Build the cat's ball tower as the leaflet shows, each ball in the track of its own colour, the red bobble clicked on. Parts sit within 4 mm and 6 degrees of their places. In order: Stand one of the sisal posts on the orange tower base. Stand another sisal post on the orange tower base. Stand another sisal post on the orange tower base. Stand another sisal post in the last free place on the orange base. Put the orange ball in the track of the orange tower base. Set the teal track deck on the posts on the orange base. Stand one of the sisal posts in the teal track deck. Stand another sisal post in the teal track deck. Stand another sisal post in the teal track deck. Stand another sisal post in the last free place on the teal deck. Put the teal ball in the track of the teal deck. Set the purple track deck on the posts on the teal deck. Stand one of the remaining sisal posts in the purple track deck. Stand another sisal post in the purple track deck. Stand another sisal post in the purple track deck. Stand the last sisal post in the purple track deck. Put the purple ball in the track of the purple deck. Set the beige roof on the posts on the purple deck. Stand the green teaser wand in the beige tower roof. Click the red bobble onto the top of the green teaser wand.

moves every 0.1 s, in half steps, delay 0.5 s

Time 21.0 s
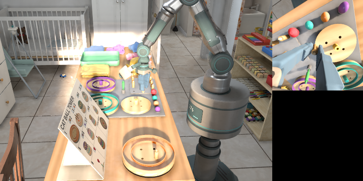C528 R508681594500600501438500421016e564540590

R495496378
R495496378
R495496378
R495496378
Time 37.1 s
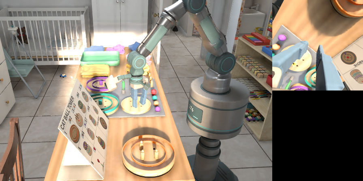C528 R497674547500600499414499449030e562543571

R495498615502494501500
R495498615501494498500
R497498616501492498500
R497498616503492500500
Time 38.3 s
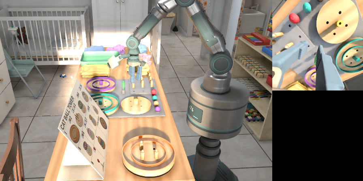C528 R494674618500600499423499437030e560544603

R502524507
hold
hold
hold
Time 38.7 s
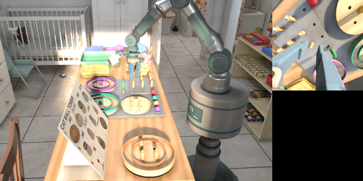C528 R493679637499600499426499433030e556549612

R501502498
R501512498
R501524498501500498500
R502532497
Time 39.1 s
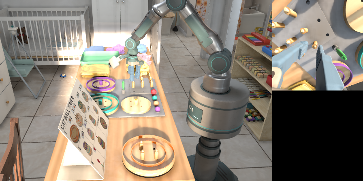C528 R493683639499600500425499433030e554551613

R504536498500500500495
R504528501
R506518502
R504508501
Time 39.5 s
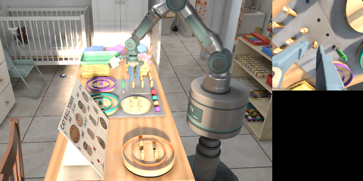C528 R493685639499600500425499433030e552552614

R504502501502500501487
hold
R503496500500500500500
R501496498
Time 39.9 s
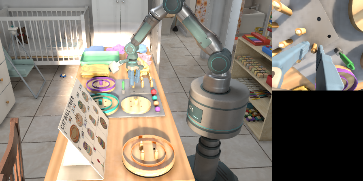C528 R493692640500600500425500433025e549556615

R501498498500500500495
hold
hold
R503496500
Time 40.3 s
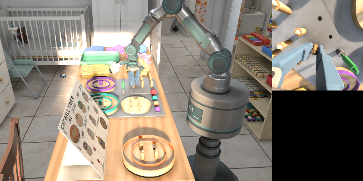C528 R493693640500600500425500433016e549556615

R503486500
R502472497
R507456480
R514446458
R521450430
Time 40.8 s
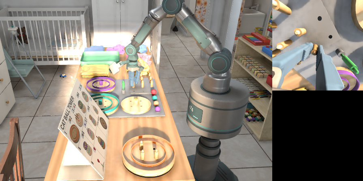C528 R493693640500600500425500433016e549556615

R529462406
R531478393
R532486389
R532492389
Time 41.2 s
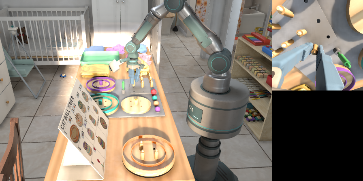C528 R494686636499600500425500433016e554551612

R534494387
R532494389
R531494388497500500500
R531494388
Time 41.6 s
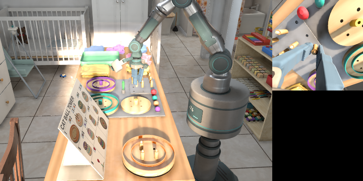C528 R499681619500600501425500433016e558545603

R532494386
R529494386
R526494387
R522494386
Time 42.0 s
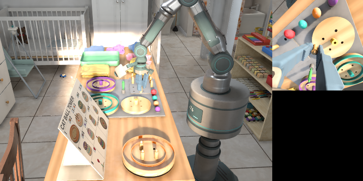C528 R506680593500600501425500433016e564540590

R519494383
R514494383
R510494385
R508494385497500500500
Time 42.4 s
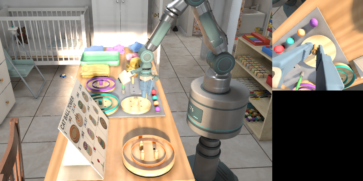C528 R511679570500600501425500433016e567539579

R506496384
R504496382
R502496383
R500494384
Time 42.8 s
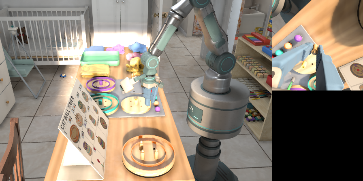C528 R514678547500600501425500433016e569539568

R502494386
R503496384
R503500384498500503500
R502506388
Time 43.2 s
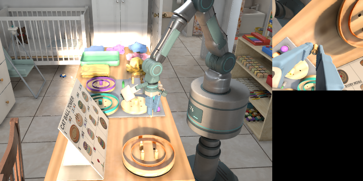C528 R515677523500600500425500433016e569543557

R503516394
R502530416
R501544446
R499542474
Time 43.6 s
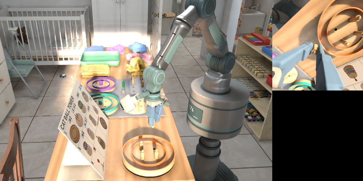C528 R515677500500600500425500433016e568548545

R500532493
R502516501
hold
hold
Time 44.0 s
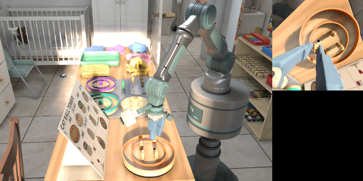C528 R515683482499600500426499433016e566557534

hold
R500496503
R500494503
R500492503
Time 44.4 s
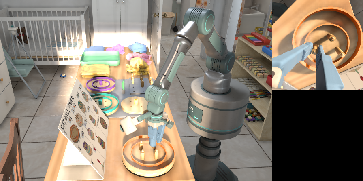C528 R515688480499600499425499433016e565560532

R502492504
R502496504498500499500
R502502504
R500508503
R500510503
R500510503
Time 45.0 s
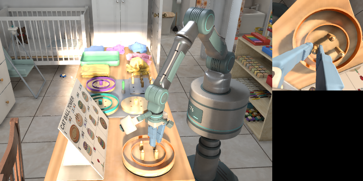C528 R515687481499600499425499433016e565559532

R500508503
hold
hold
R502498501
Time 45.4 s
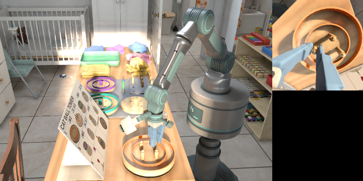C528 R515689481500600499425499433016e564560532

hold
hold
R502498501500500500511
hold
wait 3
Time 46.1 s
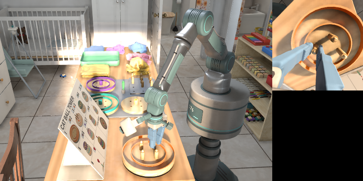C528 R515690481499600499425499433016e564561531

hold
R500490503
R499476502
R497454500500500500512
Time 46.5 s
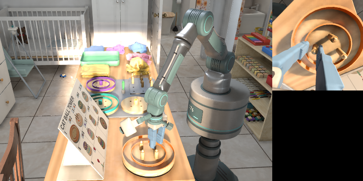C528 R515690481500600499425499433027e564561531

R498428506
R502422530500498500500
R508434569500494500500
R512460603500492500500
R513482618500492500500
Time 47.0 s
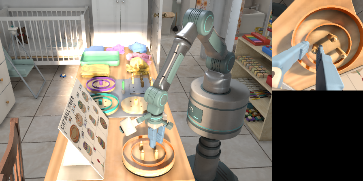C528 R515689481500600499425499433027e564560532

R513496621501492498500
R514504619501492498500
R513506618501490498500
R513506621503490500500
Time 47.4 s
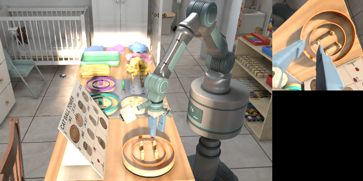C528 R516674489499600499427499431039e570549543

R513506621503492500500
R514508619503492500500
R514508619501492498500
R512506620501490498500
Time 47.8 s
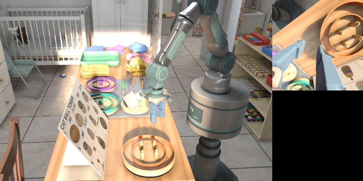C528 R519674513500600498431498427039e572542555

R513508621503490500500
R513508618502492501500
R514514617502492501500
R512520615503492500500
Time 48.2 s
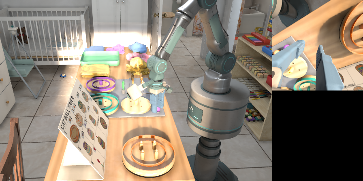C528 R521676534500600499436499424039e574538564

R511530601503492500500
R509540577503494500500
R508542549
R505536524
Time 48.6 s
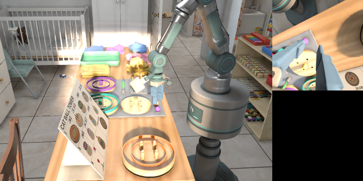C528 R524678561500600498441498419039e575535577

R502522507
R502510501
hold
hold
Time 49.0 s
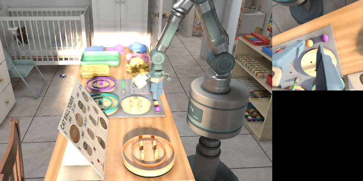C528 R526685580500600499445499416039e569537584

hold
R501504498
R501516498
R501528498
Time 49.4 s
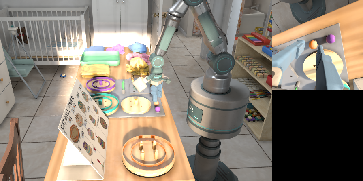C528 R526689582500600500445500416039e566539584

R503532500
R504526501
R506514502
R503504502499500502488
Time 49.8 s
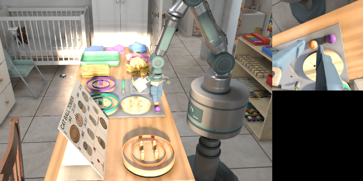C528 R526691582500600500445500416039e564540584

hold
R503498500500500500500
R503498500
hold
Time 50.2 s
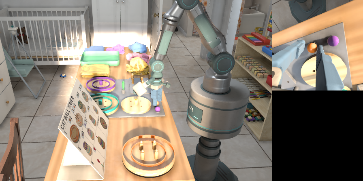C528 R526697582500600500445500416039e559543583

hold
hold
hold
hold
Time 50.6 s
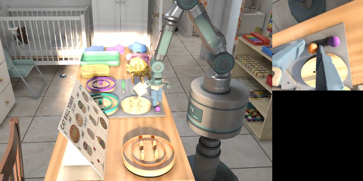C528 R526697582500600500445500416039e559543584

hold
hold
hold
R500490500
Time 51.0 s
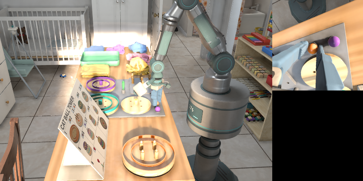C528 R526697582500600500445500416030e559543584

R500478500
R502460494
R505442481500504500500
R504436455500508500500
R503446424500514500500
R504466400500518500500
R505480388500518500500
R506488386500518500500
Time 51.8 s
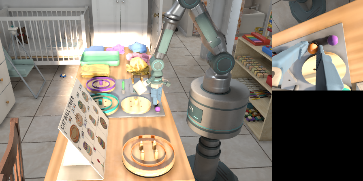C528 R526692581500600500445500417030e566539583

R506492386498518499500
R505494385497520500500
R505494385497520500500
R505494385497518500500
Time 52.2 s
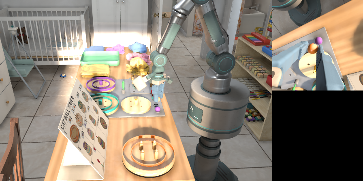C528 R527682565500600500437500423030e573536575

R505494388497518500500
R505496388497518500500
R505494388498520499500
R504496387498520499500
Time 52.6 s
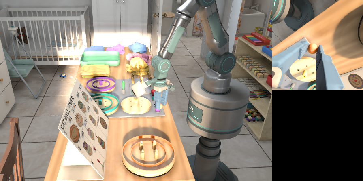C528 R527681542500600500427500432030e574538564

R504496387497518500500
R504502390497518500500
R504508392497518500500
R503520407497516500500
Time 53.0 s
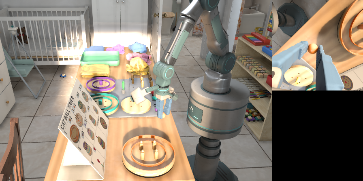C528 R528680519500600500419500442030e574541553

R504530430497510500500
R503534457497506500500
R502530481
R501520496
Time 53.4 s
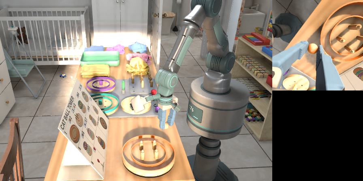C528 R529680496500600500411500454030e574548541

hold
R500500503
R500498503
hold
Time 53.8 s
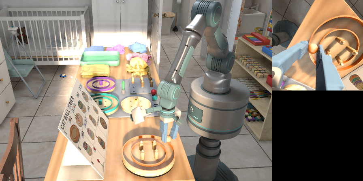C528 R529685483501600499409500459030e572553534

hold
R500500503
R502504504
R502508504
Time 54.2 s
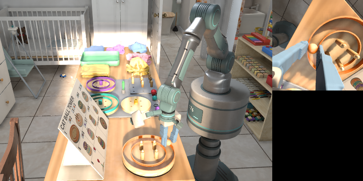C528 R529688482500600499408500460030e571555533

R503510502
R502510501
R500510503
R500508503
hold
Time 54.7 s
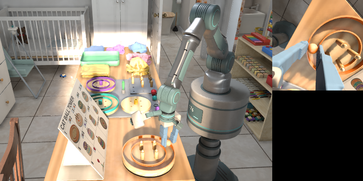C528 R529689482500600499408500460030e571555533

hold
hold
R500498503500500500511
hold
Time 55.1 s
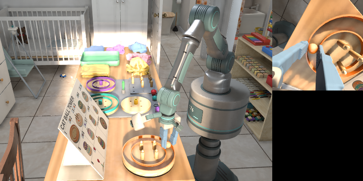C528 R529692482500600499408500460030e570557531

hold
R502496501
R502492501
R499480502
R495466504500500500495
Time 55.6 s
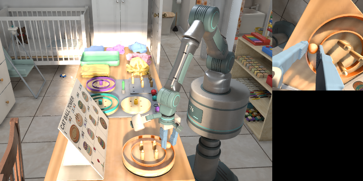C528 R529692482500600499408500460034e570557531

R483446515500498500500
R470434532
R452436556500498500500
R438446574500498500500
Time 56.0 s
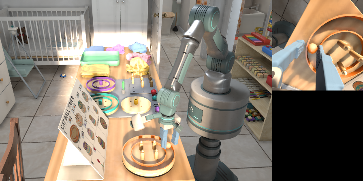C528 R529691482500600499408500460041e570556532

R431458583502496501500
R429464586
R429470586502496501500
R427470585
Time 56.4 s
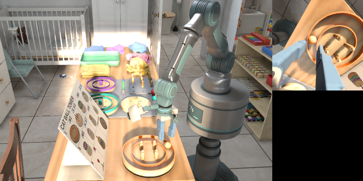C528 R523680488500600498409500459036e571550539

R427470585500496500500
R427472585
R427472585502496501500
R427472585
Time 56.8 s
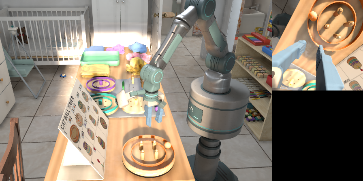C528 R509672505500600499410500456036e567547550

R429470586502498501500
R429472586502498501500
R427472585502496501500
R427472585502496501500
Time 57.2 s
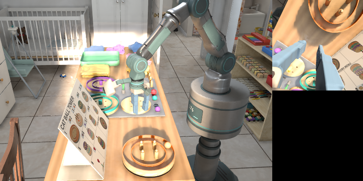C528 R494667522501600498411500454036e561547558

R427472585
R428472584502498501500
R428472584502496501500
R428472584
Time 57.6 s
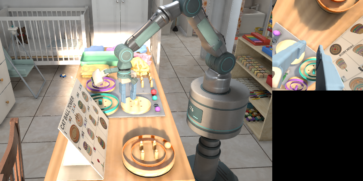C528 R479661539500600499412500452036e556548566

R429474586500496500500
R427478585
R428494584502498501500
R434516576502498501500
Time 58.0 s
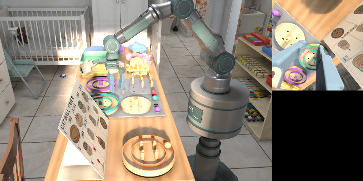C528 R464656557500600499414500450036e548553574

R458556551
R482590524
R500606503
R504602498500500503500
